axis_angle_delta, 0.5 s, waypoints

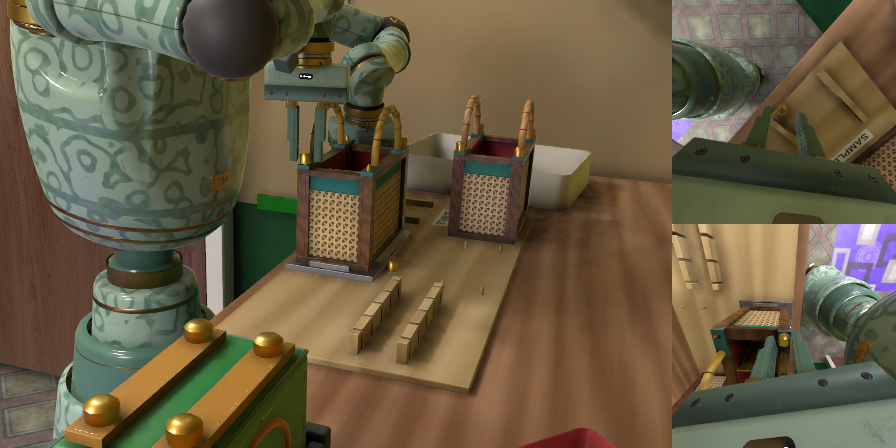R 323 -52 179, 0 -1 -100, -95 -31 0, 22. L 291 240 63, -11 18 -98, 84 55 1, 34. Base. Camera 753 -988 406, -36 88 -31, 92 39 3

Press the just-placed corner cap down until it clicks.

right position: 0.0 -0.1 1.1
left position: 0.0 0.0 0.0
base: 0.0 0.0 0.0
